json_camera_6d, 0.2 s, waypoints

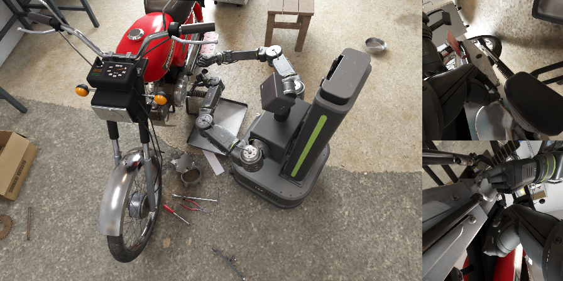R -85 -494 1612, -95 -32 0, -28 82 -49, 14, tips 14 21 90, 14 58 92, 6 37 62, -9 34 55, -18 33 50. L -103 -350 1637, -90 16 40, -15 76 -64, 0, tips 13 -31 104, 13 -47 105, 5 -37 53, -8 -36 47, -19 -35 43. Base. Camera 1551, -7 -47 -88
{"right": {"position": [-0.085, -0.494, 1.612], "rotation": [-0.157, 0.469, 0.869, -0.280, 0.823, -0.495], "gripper": 0.014, "thumb": [0.014, 0.021, 0.090], "index": [0.014, 0.058, 0.092], "middle": [0.006, 0.037, 0.062], "ring": [-0.009, 0.034, 0.055], "little": [-0.018, 0.033, 0.050]}, "left": {"position": [-0.103, -0.350, 1.637], "rotation": [0.406, 0.632, 0.660, -0.146, 0.758, -0.636], "gripper": 0.000, "thumb": [0.013, -0.031, 0.104], "index": [0.013, -0.047, 0.105], "middle": [0.005, -0.037, 0.053], "ring": [-0.008, -0.036, 0.047], "little": [-0.019, -0.035, 0.043]}, "base": [0.000, 0.000, 0.000]}

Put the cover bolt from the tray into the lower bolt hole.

{"right": {"position": [-0.093, -0.495, 1.611], "rotation": [-0.156, 0.468, 0.870, -0.285, 0.822, -0.493], "gripper": 0.014, "thumb": [0.015, 0.021, 0.091], "index": [0.014, 0.058, 0.092], "middle": [0.006, 0.037, 0.063], "ring": [-0.009, 0.034, 0.055], "little": [-0.018, 0.033, 0.050]}, "left": {"position": [-0.107, -0.349, 1.638], "rotation": [0.406, 0.632, 0.660, -0.149, 0.758, -0.635], "gripper": 0.000, "thumb": [0.014, -0.036, 0.103], "index": [0.014, -0.041, 0.104], "middle": [0.005, -0.037, 0.054], "ring": [-0.008, -0.036, 0.047], "little": [-0.018, -0.035, 0.043]}, "base": [0.000, 0.000, 0.000]}
